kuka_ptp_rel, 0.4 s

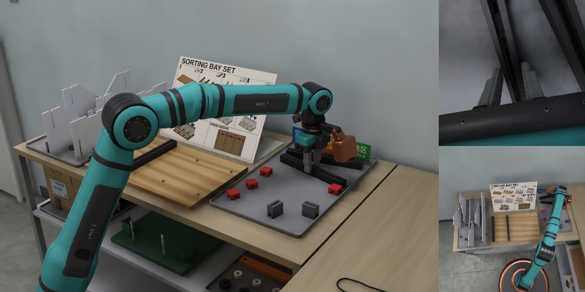R joints 37 24 77 0 79 76, 721 -504 31, 0 0 -100, 92 -39 0, 29. Base. Camera -685 -935 827, 79 42 -44, 45 -89 -5

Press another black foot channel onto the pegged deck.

PTP_REL {A1 -0.03, A2 -0.09, A3 -0.72, A4 -0.02, A5 0.82, A6 0.04}
GRIP(0.4)
